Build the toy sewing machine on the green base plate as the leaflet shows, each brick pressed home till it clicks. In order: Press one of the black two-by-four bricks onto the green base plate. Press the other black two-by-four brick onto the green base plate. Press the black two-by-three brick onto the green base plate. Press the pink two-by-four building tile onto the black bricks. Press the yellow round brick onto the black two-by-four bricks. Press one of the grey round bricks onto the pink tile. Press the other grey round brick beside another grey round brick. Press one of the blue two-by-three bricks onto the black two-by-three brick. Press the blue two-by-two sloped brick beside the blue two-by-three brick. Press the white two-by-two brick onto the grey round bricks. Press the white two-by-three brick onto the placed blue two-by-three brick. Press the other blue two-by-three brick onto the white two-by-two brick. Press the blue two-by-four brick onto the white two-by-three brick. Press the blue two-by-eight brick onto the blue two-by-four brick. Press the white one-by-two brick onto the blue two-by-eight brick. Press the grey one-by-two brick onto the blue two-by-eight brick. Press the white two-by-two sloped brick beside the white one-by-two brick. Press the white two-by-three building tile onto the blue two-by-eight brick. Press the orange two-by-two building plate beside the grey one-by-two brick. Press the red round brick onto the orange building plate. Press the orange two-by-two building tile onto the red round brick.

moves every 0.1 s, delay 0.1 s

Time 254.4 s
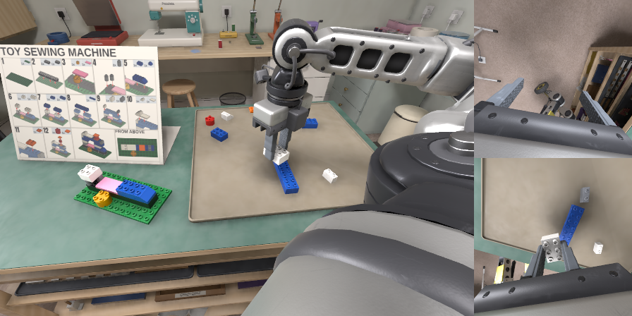C542 R517576336500600500577500563031e587528322 L370573187500600500495500600110e412532130 E453542

R443498493500488501500
R444498493500489501500e441511529
R444498492500489500500e440507524 Le499501500
R444499492501489500500
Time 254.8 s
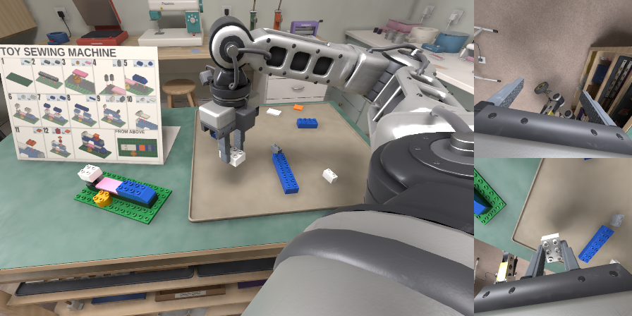C542 R493575333500600499566500575031e563536338 L370574187500600500495500600110e412532130 E453542

R443499492501489501500
R444499492500489501500e442497506
R444500491500488501500e446491502
R444500491500488501500
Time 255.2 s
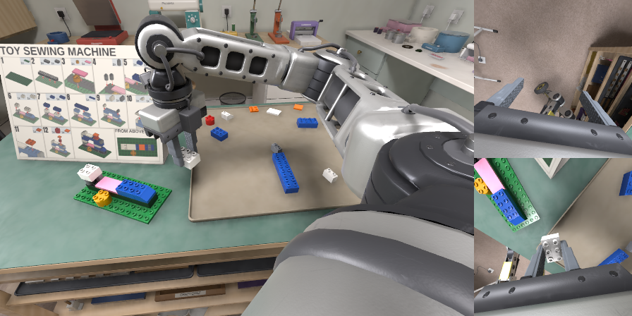C542 R469574330501600500552500585031e537536344 L369573187500600500495500600110e412532130 E453542

R444502491500489501500
R447505492500490501500
R459510494500492501500
R472515496500494501500
